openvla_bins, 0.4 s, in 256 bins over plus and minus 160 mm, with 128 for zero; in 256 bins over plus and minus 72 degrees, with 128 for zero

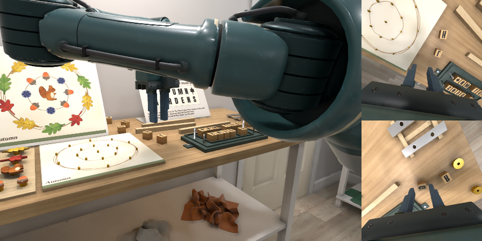R 253 -22 870, -1 97 26, 99 -2 11, 36. L -57 -10 609, -1 97 23, 64 -17 75, 28. Base. Camera 234, 2 -97 -25

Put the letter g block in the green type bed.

128 128 128 128 128 128 83 119 129 124 130 126 129 64 128 128 128
